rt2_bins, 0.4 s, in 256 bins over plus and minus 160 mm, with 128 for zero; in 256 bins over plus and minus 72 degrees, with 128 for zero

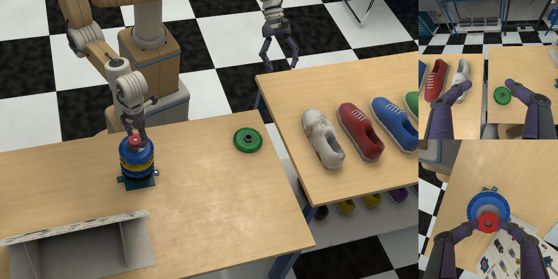R 409 -242 225, 0 0 -100, 98 19 0, 35, tips 0 -26 146, 0 26 146. L 439 259 343, 72 -15 -67, -22 -98 -1, 61, tips 0 39 146, 0 -38 147. Base. Camera 1184 -551 1381, -47 36 -81, 50 86 9

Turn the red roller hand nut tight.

0 128 128 128 128 128 46 215 128 128 128 128 128 128 128 128 128 128 128 128 130 128 128 128 128 128 128 128 128 128
